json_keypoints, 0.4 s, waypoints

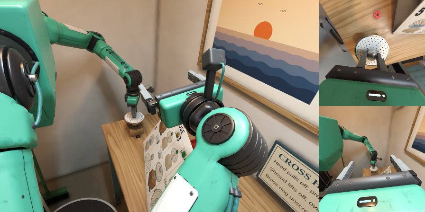R 387 -271 1395, 9 99 -7, 98 -8 17, 110. L 453 182 993, 0 0 -100, -49 -87 0, 29. Base. Camera 204 -585 1571, 39 74 -55, 90 -43 5
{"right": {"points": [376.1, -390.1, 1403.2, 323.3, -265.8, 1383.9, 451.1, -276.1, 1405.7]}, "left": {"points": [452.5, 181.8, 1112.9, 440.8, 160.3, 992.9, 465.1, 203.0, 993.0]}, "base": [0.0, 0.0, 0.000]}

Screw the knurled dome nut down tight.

{"right": {"points": [376.0, -390.8, 1403.3, 323.2, -266.4, 1384.0, 450.9, -276.8, 1405.7]}, "left": {"points": [450.7, 179.5, 1112.9, 447.8, 148.1, 992.8, 456.3, 211.6, 993.1]}, "base": [-0.5, 0.1, 0.000]}
